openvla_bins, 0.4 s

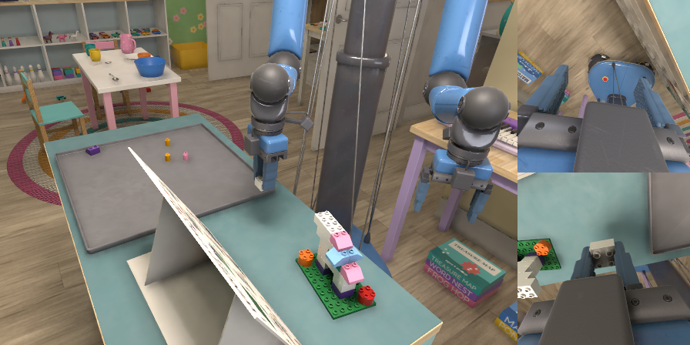R 13 16 844, -4 85 53, -46 -49 74, 30. L 384 76 775, -4 85 53, -96 -19 23, 94. Base. Camera 1394, 4 -85 -53

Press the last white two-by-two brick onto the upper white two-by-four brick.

181 145 77 129 138 134 0 128 128 128 128 128 128 255 128 128 128
